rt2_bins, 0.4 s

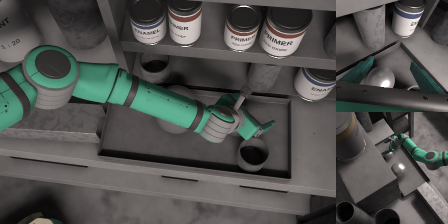R 898 -133 102, 69 3 -72, 5 -100 0, 109. Camera 459 -346 1068, 21 35 -91, 80 -60 -5

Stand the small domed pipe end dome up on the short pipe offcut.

0 108 136 107 127 153 128 40
